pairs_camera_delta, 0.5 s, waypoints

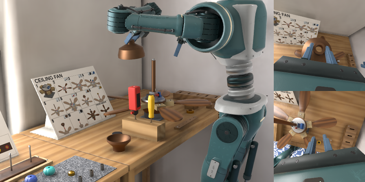R 217 -205 1951, -33 90 28, 16 -23 96, 24. L -30 -242 1688, -48 50 72, 69 -29 66, 39. Base. Camera 1358, -1 -97 -23

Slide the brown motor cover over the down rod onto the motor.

R: position x=+0 y=+0 z=+0 rotation rx=+0.0 ry=+0.0 rz=+0.0 | L: position x=+88 y=-23 z=+77 rotation rx=-4.0 ry=+6.5 rz=+4.4 grip=-9
